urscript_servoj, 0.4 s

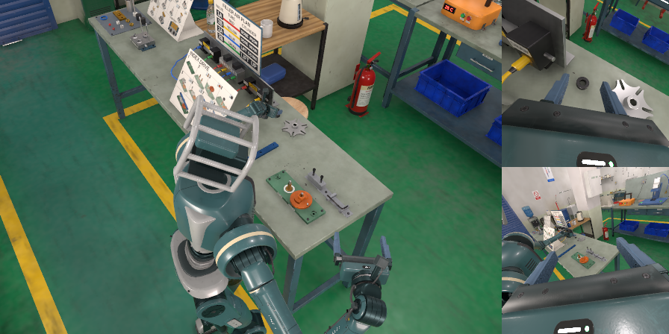R joints 16 61 48 110 -46 89 -21, 315 -352 495, 44 89 -13, 89 -45 -1, 110. L joints 16 54 -4 68 -154 39 32, 544 668 64, 67 47 -57, 57 -82 0, 59. Torso joints 449. Base. Camera -195 -826 1467, 26 62 -74, 93 -37 1
servoj([0.2873, 1.0731, 0.8327, 1.9202, -0.8051, 1.5447, -0.3588]) # right
rq_move(0) # right
servoj([0.2717, 0.9345, -0.0706, 1.1876, -2.6794, 0.6739, 0.5623]) # left
rq_move(118) # left
set_torso([0.449])
set_base([0.000, 0.000, 0.0000])

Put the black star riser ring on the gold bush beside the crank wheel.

servoj([0.2876, 1.0736, 0.8313, 1.9198, -0.8052, 1.5439, -0.3594]) # right
servoj([0.3498, 0.8924, -0.1175, 1.0603, -2.6797, 0.6043, 0.5103]) # left
rq_move(153) # left
set_base([0.000, 0.000, 0.0001])
